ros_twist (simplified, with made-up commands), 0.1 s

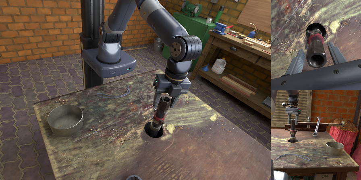R 621 -105 158, 1 1 -100, 52 85 1, 56. Camera 822 -488 529, -54 57 -62, 62 77 16

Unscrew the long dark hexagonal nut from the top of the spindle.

twist: {linear: {x: -0.002, y: -0.001, z: -0.005}, angular: {x: 0.02, y: 0.02, z: -0.01}}
gripper: {position: 0.055}
